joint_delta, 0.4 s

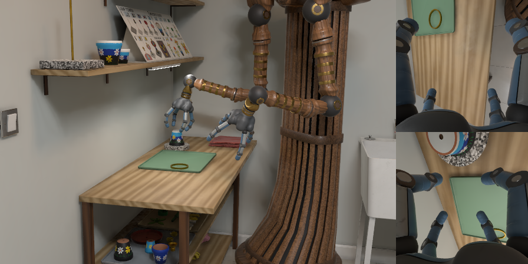R joints -10 -10 46 112 9 -90 -122, 445 -545 958, 24 -12 -96, 4 99 -11, 105, tips 0 -62 179, 62 0 179, 0 63 179, -62 0 178. L joints -34 -15 37 117 46 -94 7, 475 145 1012, 14 -60 -79, -99 -5 -13, 195, tips 0 110 179, 110 0 179, 0 -110 179, -110 0 179. Torso joints 632. Base. Camera 1568 2061 1459, -43 -88 -18, -90 43 1

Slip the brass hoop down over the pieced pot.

R476429331539455604673501t500500500i500500500m500500500r500500500 L500501500500499499500500 B500500500
